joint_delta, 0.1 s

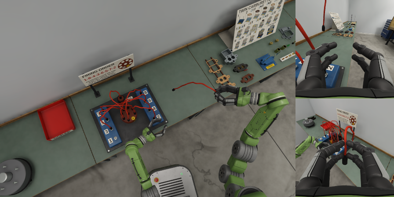R joints 30 34 82 25 127 -140 102, 587 -228 493, 47 77 -43, 86 -52 0, 2, tips 19 -7 147, 18 11 147, -18 10 146, -18 -10 145. L joints 12 -22 55 77 108 -93 50, 545 48 183, 45 -89 -10, -89 -45 1, 39, tips 18 28 147, 18 -28 147, -18 -27 147, -18 28 147. Torso joints 611. Base. Camera 355 220 1354, 31 -10 -95, -22 -98 3

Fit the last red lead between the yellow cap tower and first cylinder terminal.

R545540511448588448535498t500525485i500465479m500470483r500529483 L441521490487461561481501t500500500i500500500m500500500r500500500 B500500500
